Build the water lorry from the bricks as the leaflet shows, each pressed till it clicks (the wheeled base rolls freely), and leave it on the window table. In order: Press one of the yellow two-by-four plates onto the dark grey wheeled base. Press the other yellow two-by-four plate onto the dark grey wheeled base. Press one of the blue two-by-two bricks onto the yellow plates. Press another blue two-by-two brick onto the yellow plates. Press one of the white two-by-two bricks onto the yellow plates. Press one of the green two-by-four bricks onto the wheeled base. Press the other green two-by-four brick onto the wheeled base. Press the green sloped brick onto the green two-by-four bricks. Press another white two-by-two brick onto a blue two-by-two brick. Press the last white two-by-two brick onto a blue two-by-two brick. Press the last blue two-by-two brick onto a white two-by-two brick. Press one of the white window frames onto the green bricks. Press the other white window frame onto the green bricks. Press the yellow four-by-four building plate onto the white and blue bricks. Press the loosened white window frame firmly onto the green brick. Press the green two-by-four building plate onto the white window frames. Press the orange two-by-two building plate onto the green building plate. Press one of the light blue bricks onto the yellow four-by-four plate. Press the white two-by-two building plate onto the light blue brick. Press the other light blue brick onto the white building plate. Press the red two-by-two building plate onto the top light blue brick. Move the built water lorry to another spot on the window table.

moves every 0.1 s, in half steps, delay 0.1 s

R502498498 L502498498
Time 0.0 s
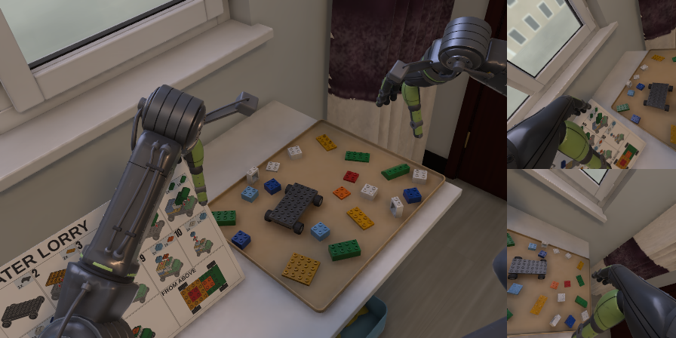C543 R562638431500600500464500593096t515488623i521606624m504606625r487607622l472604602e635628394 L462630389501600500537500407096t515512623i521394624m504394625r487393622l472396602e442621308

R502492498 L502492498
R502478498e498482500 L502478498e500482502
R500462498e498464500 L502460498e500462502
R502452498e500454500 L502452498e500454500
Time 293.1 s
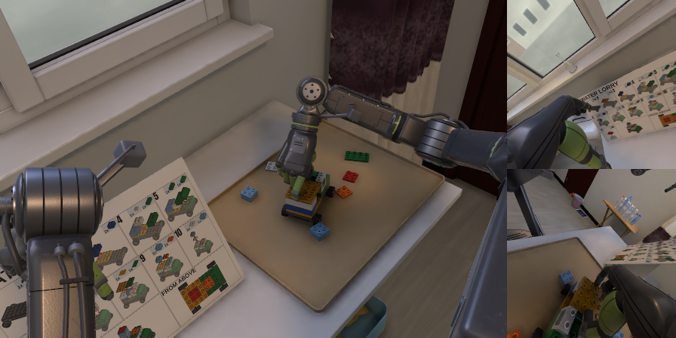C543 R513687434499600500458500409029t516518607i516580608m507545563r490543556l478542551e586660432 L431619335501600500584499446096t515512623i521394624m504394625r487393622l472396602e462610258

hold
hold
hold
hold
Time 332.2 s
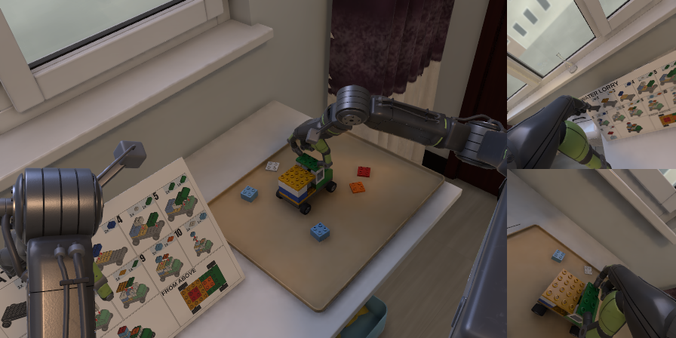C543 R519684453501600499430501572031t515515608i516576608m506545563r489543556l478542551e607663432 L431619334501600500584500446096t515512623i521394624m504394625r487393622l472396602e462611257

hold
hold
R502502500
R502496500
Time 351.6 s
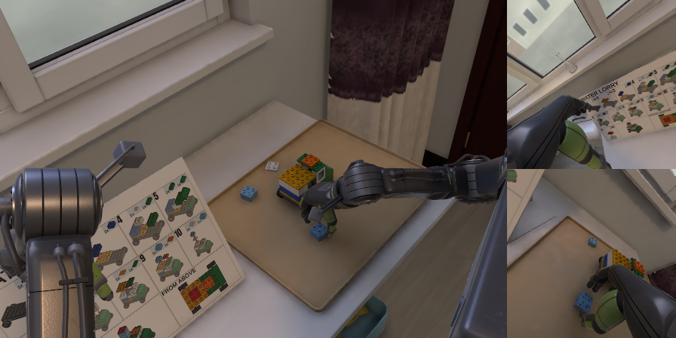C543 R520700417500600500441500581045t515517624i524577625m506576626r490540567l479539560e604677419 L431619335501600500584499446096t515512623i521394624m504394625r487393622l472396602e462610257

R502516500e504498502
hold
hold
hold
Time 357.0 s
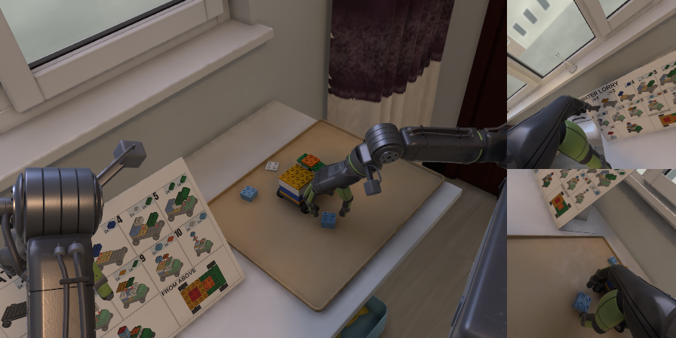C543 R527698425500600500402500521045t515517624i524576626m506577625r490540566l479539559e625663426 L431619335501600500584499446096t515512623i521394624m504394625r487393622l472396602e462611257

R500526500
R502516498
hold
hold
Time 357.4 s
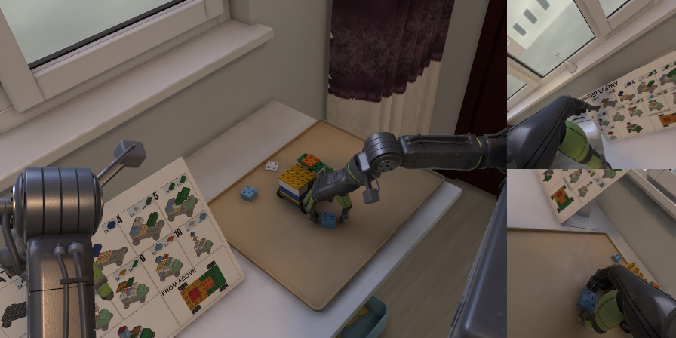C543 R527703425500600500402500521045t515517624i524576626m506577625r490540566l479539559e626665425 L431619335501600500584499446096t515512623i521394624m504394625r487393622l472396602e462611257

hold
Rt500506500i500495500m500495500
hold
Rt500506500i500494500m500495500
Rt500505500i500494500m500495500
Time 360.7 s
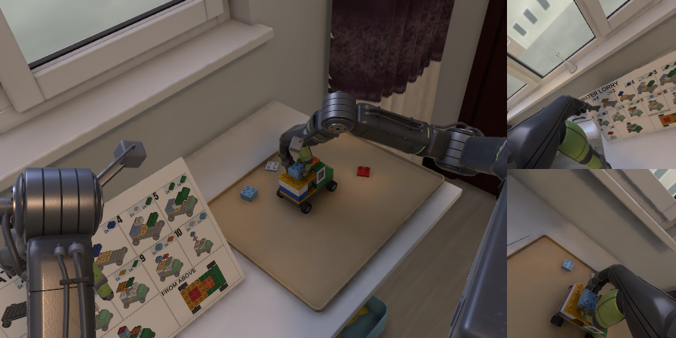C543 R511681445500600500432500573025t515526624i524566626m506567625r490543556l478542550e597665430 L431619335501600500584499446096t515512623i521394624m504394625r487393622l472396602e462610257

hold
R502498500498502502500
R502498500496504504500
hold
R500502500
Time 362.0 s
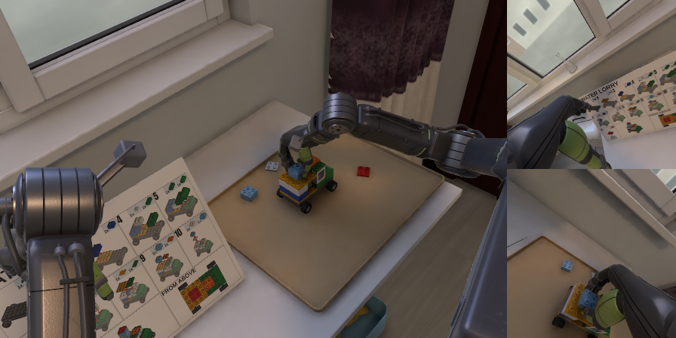C543 R510682445498600498436500577025t514526624i524566625m506567625r490543556l478542550e597666429 L431619335501600500584499446096t515512623i521394624m504394625r487393622l472396602e462610257

R502524500496492496500
R502530500493494495500
R502530500496498496500
R504530500498500502500
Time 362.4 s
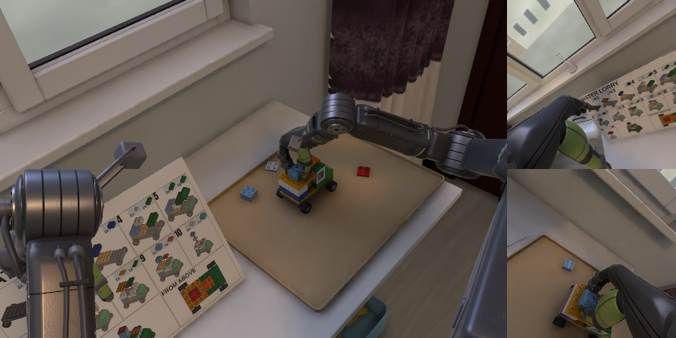C543 R510683445499600496434502575025t514525624i524565625m506566624r490543556l478542550e597666429 L431618334501600501584500446096t515512623i521394624m504394625r487393622l472396602e462610258

R506530497500500502500
R504530498505500493500
R502522498
R504508500500498498500
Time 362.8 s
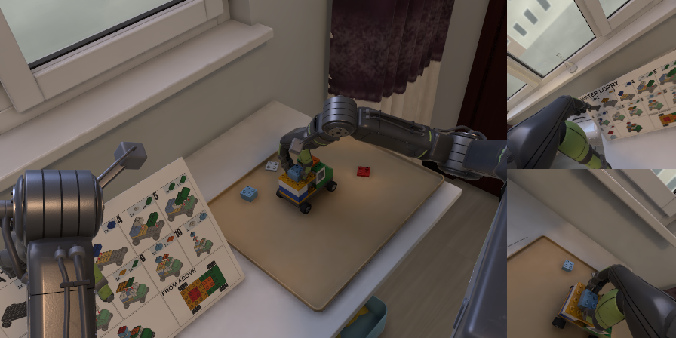C543 R510683445498600499434500575025t514526624i524565625m506566625r490543556l478542550e597667429 L431619334501600501584500446096t515512623i521394624m504394625r487393622l472396602e462611258

R504502500
R504502500
hold
hold
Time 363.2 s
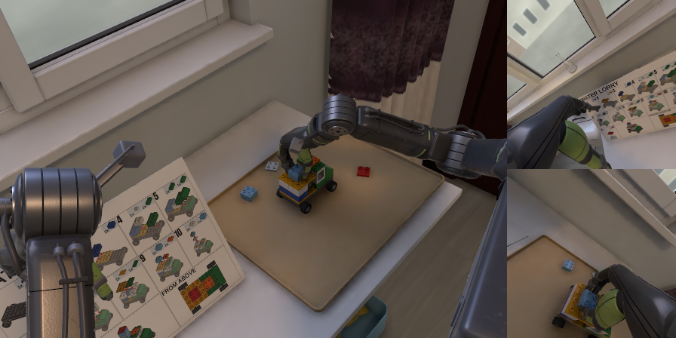C543 R510683445498600498433500575025t515526624i524565625m506566625r490543556l478542550e597667429 L431619335501600500584499446096t515512623i521394624m504394625r487393622l472396602e462611258

hold
R502500500t502519495i499491498m500491497
R502498500t500501500i500499500m500499500
Rt500498500i500502500m500502500
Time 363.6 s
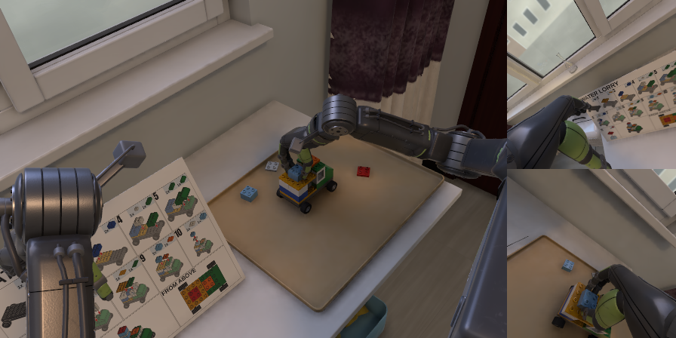C543 R510683445498600498433500575026t515525624i524566625m506566625r490543556l478542550e597667429 L431619335501600500584499446096t515512623i521394624m504394625r487393622l472396602e462610257

Rt500496500i500504500m500504500
R504498498t500493500i500508500m500508500r500499502l500499501
R502494498t500494500r500497503l501498505
R502484500t500498500i500504500m500504500r500498506l500498504
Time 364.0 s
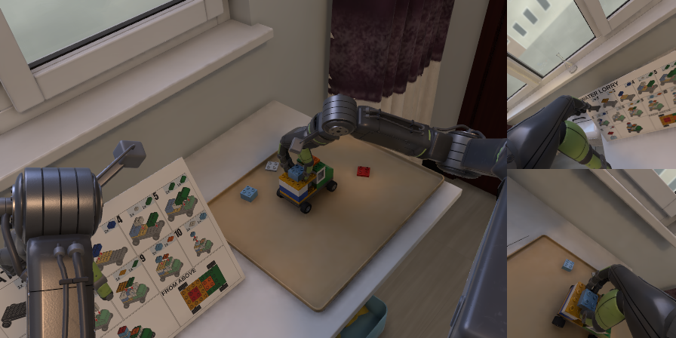C543 R511683445499600498433500574038t515520624i524572626m507572625r490542557l478541551e598666429 L431619335501600500584499446096t515512623i521394624m504394625r487393622l472396602e462610257

R502474500r500499504l501498506
R502468500m500499500
R500470498t500501500r500500502l501500504
R500480498r500500502l500500502
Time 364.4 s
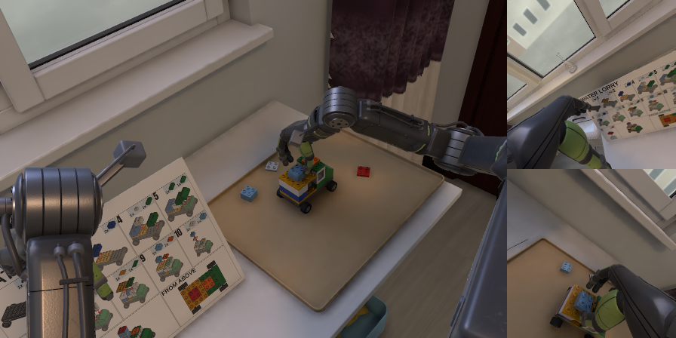C543 R511678445498600498433500575041t515519624i524574626m506574625r490541561l479539557e596665430 L431619335501600500584499446096t515512623i521394624m504394625r487393622l472396602e462610257

Rr500500502l500500502
Rr500500502
Rr500500502
hold
R502498500t500497501i499504501m499496498
Rt500488502i497515502m499483487r500500501
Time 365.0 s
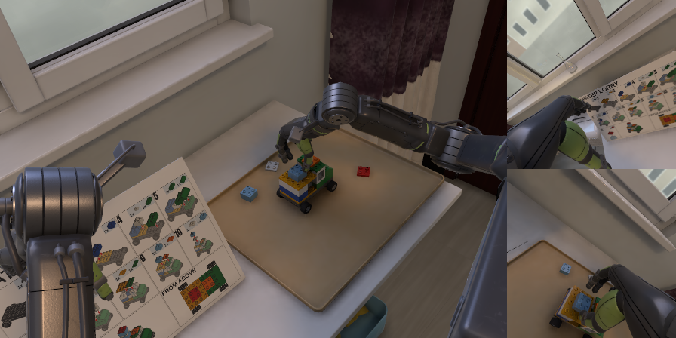C543 R510676445498600498433500574040t515519624i524574626m506574625r490541565l478539560e595664431 L431619335501600500584499446096t515512623i521394624m504394625r487393622l472396602e462610257

Rt500477500i494524500m499471467
Rt500473498i493523498m500475458
Rt501479497i494517496m501487464
Rm501498484
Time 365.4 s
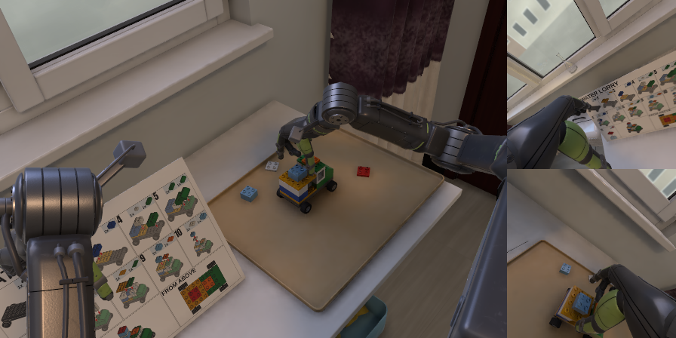C543 R510676445498600498433500574057t515499625i519597626m505546595r490541566l478539560e595664431 L431619335501600500584499446096t515512623i521394624m504394625r487393622l472396602e462610257

Rm501499494
Rt500499500m500500497
hold
hold
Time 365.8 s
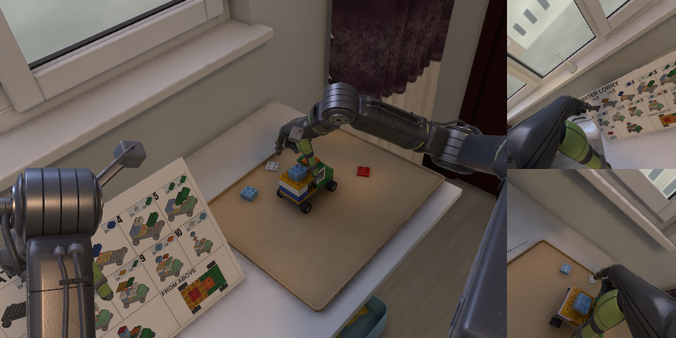C543 R510676445498600498433500574072t516487623i516605624m506543577r490541566l478539560e595664431 L431619335501600500584499446096t515512623i521394624m504394625r487393622l472396602e462610257

Rm500500499
hold
R500494502t500511501i500485501
R497486508500502500500t500514502i500482497
R490484521500510500500t500514501i500483494
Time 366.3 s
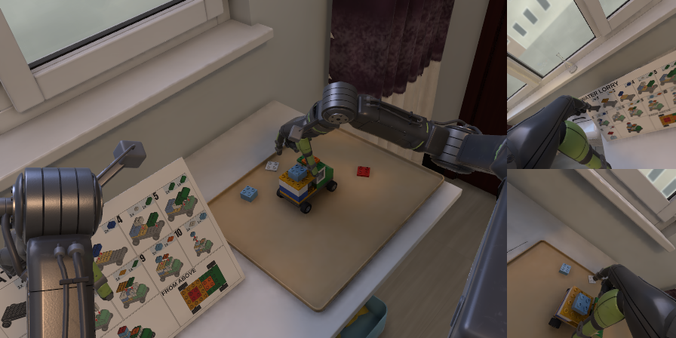C543 R510675446498600498433500575064t515491624i515597625m506544574r490541566l478539560e595664431 L431619335501600500584499446096t515512623i521394624m504394625r487393622l472396602e462610257

R482494540500524500500i501485483
R476508553500536500500t500504500i501489486
R476516555502546500500i501490491
R478518553502550500500t500499497i501490497
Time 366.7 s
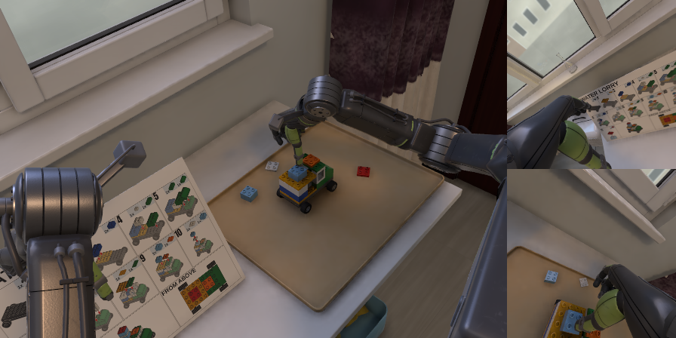C543 R506676456498600498451501587041t515504626i517577609m506544574r490541566l478539560e588663431 L431619335501600500584499446096t515512623i521394624m504394625r487393622l472396602e462610257

R477518549502550500500t500504494i500495500
R479520547502552498500t501511486i501495500
R479524545502552498500t500512483i500496500
R481532544502550498500t500511487
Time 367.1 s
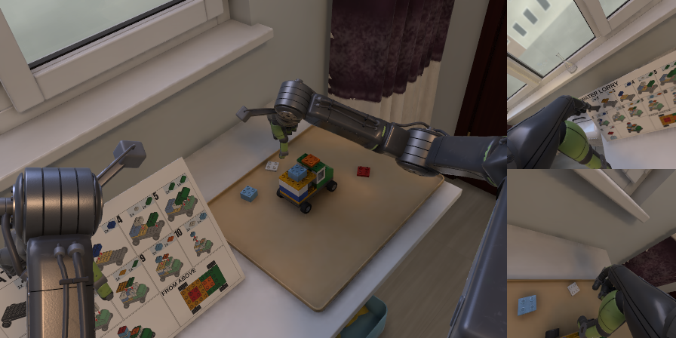C543 R501680467499600499488501599030t516512616i517569608m506544574r490541566l478539560e576662428 L431619335501600500584499446096t515512623i521394624m504394625r487393622l472396602e462610257

R481540542502550500500t500509493
R484550536502544500500t501510498
R489564525502532500500t500502499i500496499
R496568515502520500500t500497500i500499500
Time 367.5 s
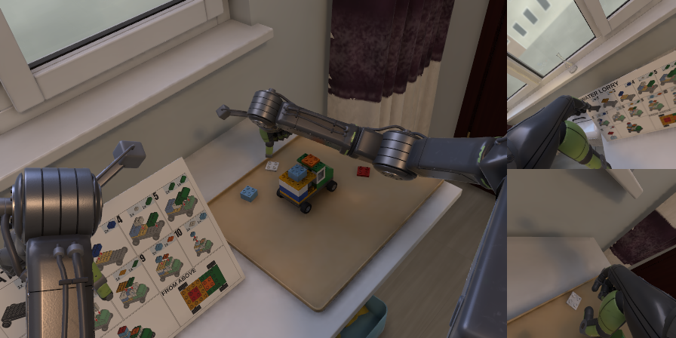C543 R496691476500600499523501597016t517524606i517566608m506543574r490541566l478539560e562659424 L431619335501600500584499446096t515512623i521394624m504394625r487393622l472396602e462610257

R499554506t501502500
R502534500
R502514498
Rt500503500
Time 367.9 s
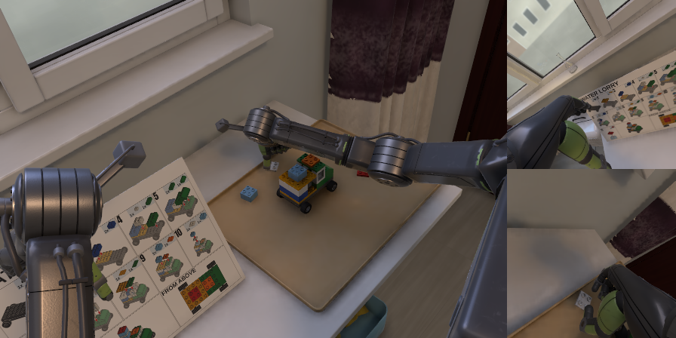C543 R496702477500600500528500596014t517525606i517565608m506543574r490541566l478539560e559660421 L431619335501600500584499446096t515512623i521394624m504394625r487393622l472396602e462610257

Rt500506498i501493497m500500498r500500499l500500499
Rt500501500i500501500m500501500r500500501l501500500
R502504500t500501500m500500501
R504516500t500499501m500500501r500500501
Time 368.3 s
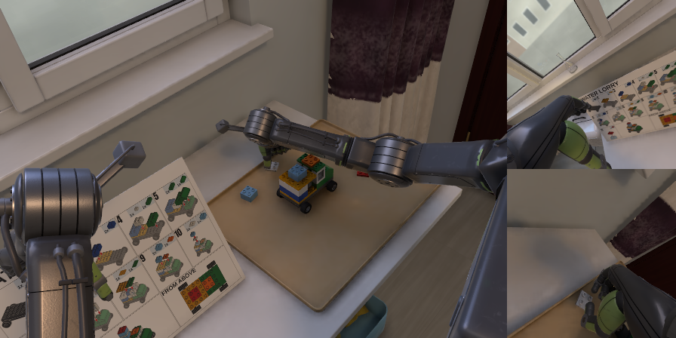C543 R496702477500600500528500596010t517529606i518563607m506544573r490540566l479539559e559660420 L431619334501600500584499446096t515512623i521394624m504394625r487393622l472396602e462610257

R504526500500502500500
R504528500
R502520500
R502508500e498496502
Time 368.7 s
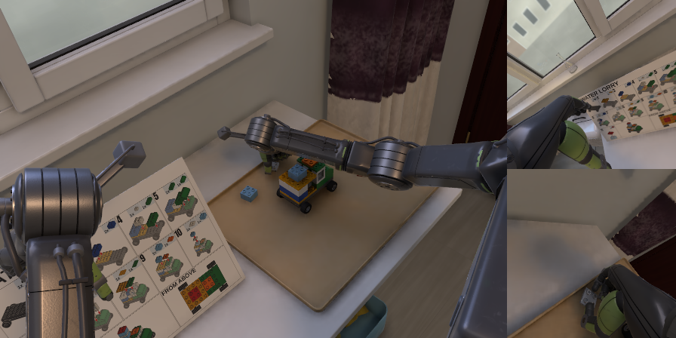C543 R496708477500600500529500596011t517528606i518566607m506543574r490540566l479539560e559662419 L431619335501600500584499446096t515512623i521394624m504394625r487393622l472396602e462610257

Ri500500501
hold
Rt500499500
Rt500505500i500496501
hold
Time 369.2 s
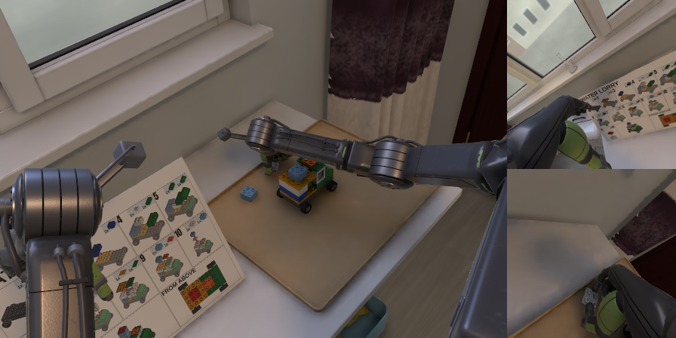C543 R496708477500600500529500596011t517528606i518566607m506543574r490540566l479539560e559661420 L431619334501600500584499446096t515512623i521394624m504394625r487393622l472396602e462610257

Rt500504500i500496501
Rt500499499i500499500
Rt501502498i501496498m500500499r500500499l500500499
Rt501506497i501493497m500500497r500500497l500500497
Rt501509497i501492497
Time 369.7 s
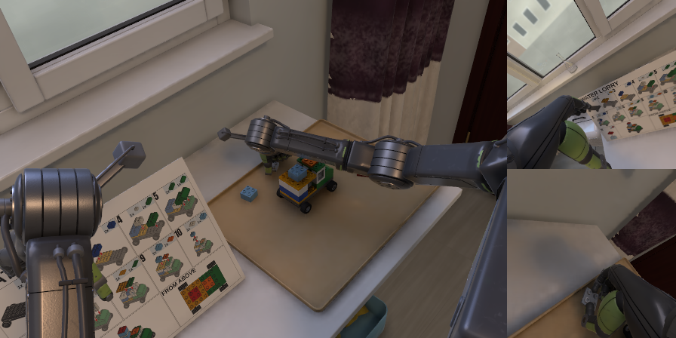C543 R496708477500600501529500596009t517529606i518563607m506543574r490540566l479539560e559661420 L431619334501600500584499446096t515512623i521394624m504394625r487393622l472396602e462610257

Rm500500497r500500497
R502498500t501509496m500500497r500500497l501501497
R502494500m500500497
R502484500i501492496m500500497r500500497
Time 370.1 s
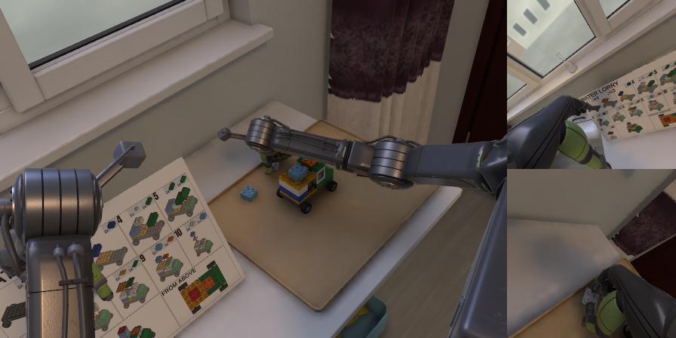C543 R496708477500600500529500596007t517530606i518562607m506543570r490540563l479539556e559661420 L431619334501600500584499446096t515512623i521394624m504394625r487393622l472396602e462610257

R502470500t501506497i501494497m500500497r500500497l500500498
R504456496500498500500t501503499i501496499m500500497l500500498
R507438491500494500500m500500497r500501497
R510428483498484500500m500501498l500501499
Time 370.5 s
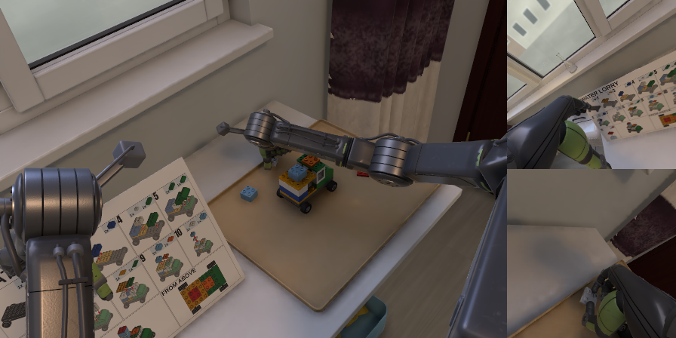C543 R496702477500600500529500596007t517531606i518562608m506543566r491540559l479540553e560660421 L431619335501600500584499446096t515512623i521394624m504394625r487393622l472396602e462610257

R515436472498470500500t500504498i500496498r499501499
R520448462500460500500i500495497m500501499r499501499l500501499
R521458457500454500500t501506497i501494497l500501499e559512522
R521468457498450500500i501493497m500501499r500501499
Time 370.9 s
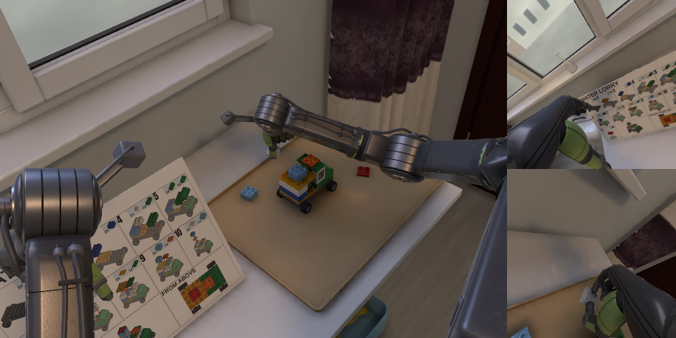C543 R499689471500600500508500600008t517531607i518562608m506544564r490541557l479541552e568662425 L431619335501600500584499446096t515512623i521394624m504394625r487393622l472396602e462610257

R523472457498450500500t501507496i502493496r500501499
R523474457500450500500t500508496i501492496m500500499
R521476455500450500500r500501499
R523478453498452500500i501492496
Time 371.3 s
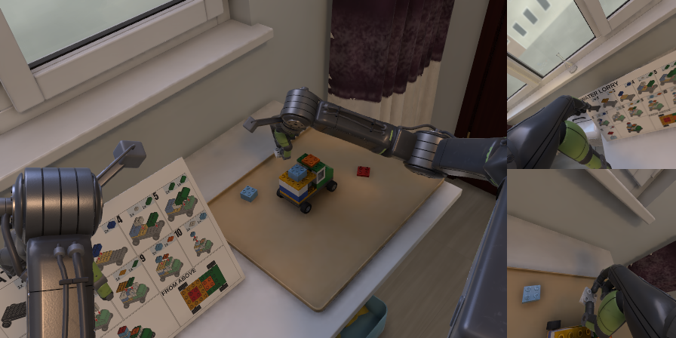C543 R504682462500600501470499596008t518531607i518562608m506545563r490542556l478542551e581664429 L431619335501600500584499446096t515512623i521394624m504394625r487393622l472396602e462611257

R525480449498454500500
R525482449498460500500
R523490453498468500500t500507497
R520498464498480500500t500508496
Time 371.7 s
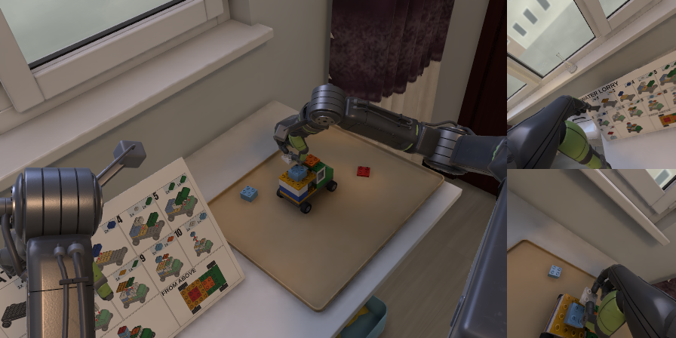C543 R508678451500600500440500580008t518531607i518562608m506545563r490543556l478542551e592664431 L431619335501600500584499446096t515512623i521394624m504394625r487393622l472396602e462611257

R510508481500490500500t500507497
R503512494t500504498i501495498l500500499
Rt500503498i501496498
R502500498498502500500m500500501r500500501l500500501
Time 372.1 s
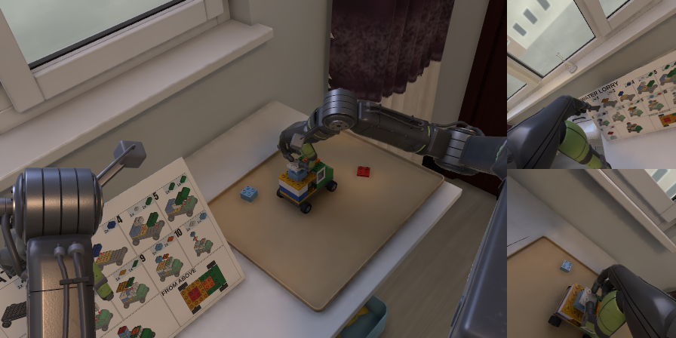C543 R511680446500600500432500573008t518531607i518562608m506545563r490543556l478542551e597665430 L431619335501600500584499446096t515512623i521394624m504394625r487393622l472396602e462611257

hold
R502498500500500500500
hold
R504500500502496500500
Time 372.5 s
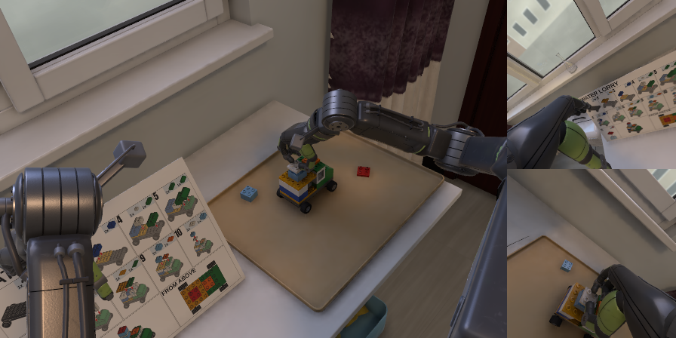C543 R511680446500600500432500573008t518531607i518562608m506545564r490543557l478542552e597665430 L431619335501600500584499446096t515512623i521394624m504394625r487393622l472396602e462611257

R504502500504496500500
hold
R502500498
R502502498
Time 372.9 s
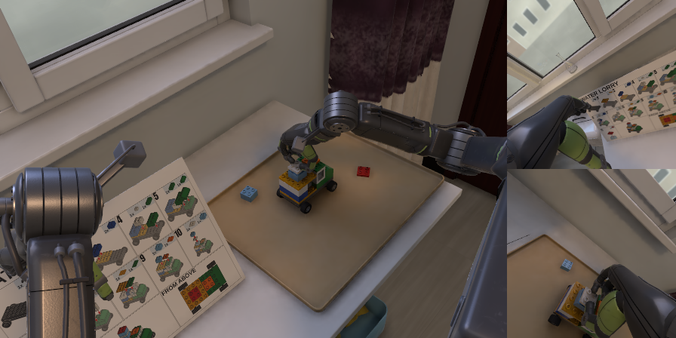C543 R511681446500600501431499572008t518531607i518562608m506545564r490543557l478542552e598665430 L431619335501600500584499446096t515512623i521394624m504394625r487393622l472396602e462611257

R502502500500498500500
R500500500500494500500
hold
R502498498500506502500
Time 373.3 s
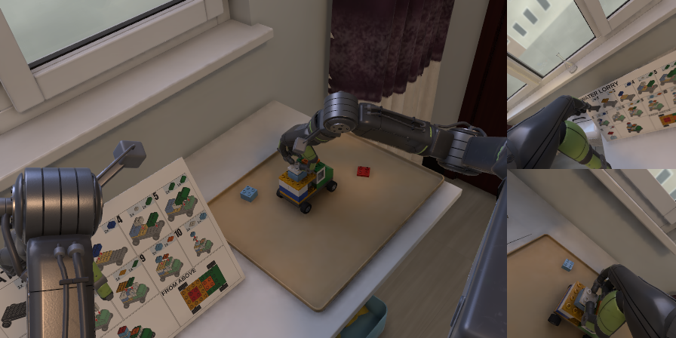C543 R511681446500600501429499570008t518531607i518562608m506545564r490543557l478542552e598665430 L431619335501600500584499446096t515512623i521394624m504394625r487393622l472396602e462611257

R504498498500510502500
R502500498500504500500
R502502498500496500500
R502502500i501495497
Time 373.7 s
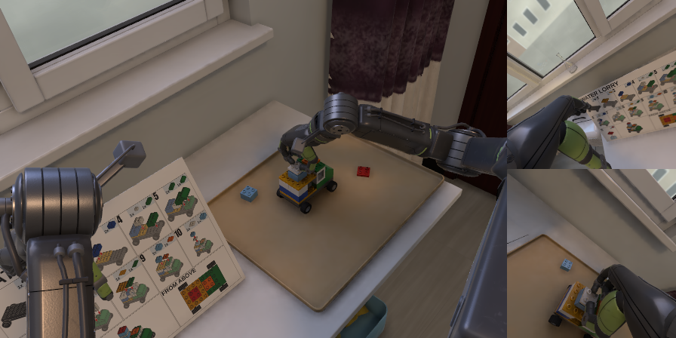C543 R511681446500600501431499573008t517531606i518563608m506545564r490543557l478542552e598666430 L431619335501600500584499446096t515512623i521394624m504394625r487393622l472396602e462611257

R502504500t500504498i501494497
Rt500505498i501493497r500500499l500500499
Rt499506498i501492497m500500499
Rt500507497i502491496
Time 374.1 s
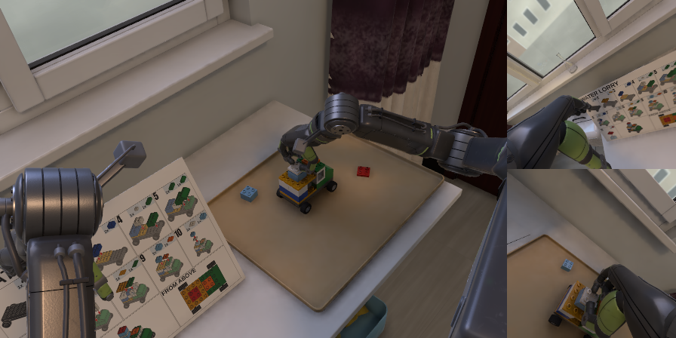C543 R511681446499600501431499572008t517531606i518563607m506545564r490543557l478542552e598666430 L431619334501600500584500446096t515512623i521394624m504394625r487393622l472396602e462611257

Rt500508497
R502506500500500498500t500510496i502490495
R502512500498500496500i502489495
R502518500495500494500
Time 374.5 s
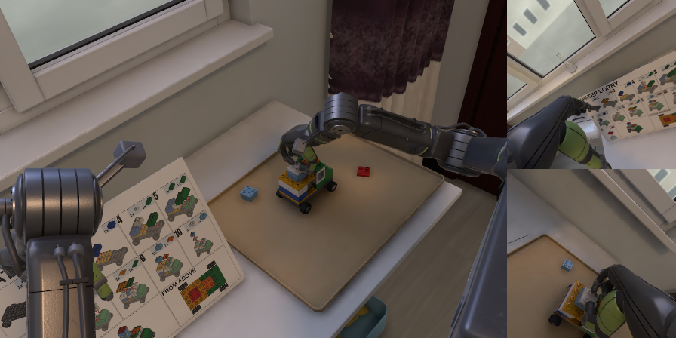C543 R511682446500600501431499572008t518531606i518562607m506545563r490543556l478542551e598666430 L431619334501600500584499446096t515512623i521394624m504394625r487393622l472396602e462611257

R502526500493500495500
R502528500i501489495e506502499
R504528500502500500500t501511495i501490496
R504522500506500503500
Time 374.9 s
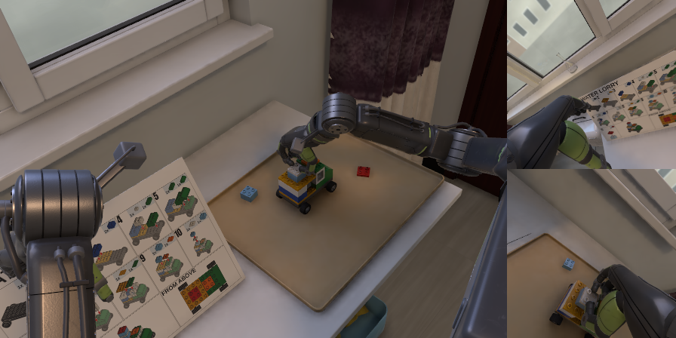C543 R511683446501600499431501572008t517530606i518562606m506545563r490543556l478542551e597665430 L431619334501600501584500446096t515512623i521394624m504394625r487393622l472396602e462611258

R504508500
R504500502
R502498502498498496500
hold
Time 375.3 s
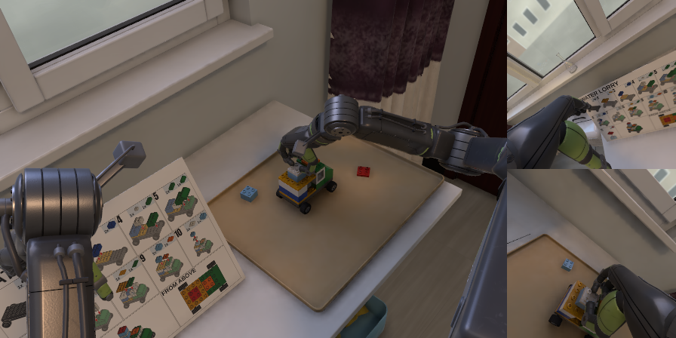C543 R511682446500600501431499572008t517531606i518563607m506545563r490543556l478542551e599666430 L431619335501600500584499446096t515512623i521394624m504394625r487393622l472396602e462611258

R502500500500500500500
hold
hold
R502498500t501507497i501494497
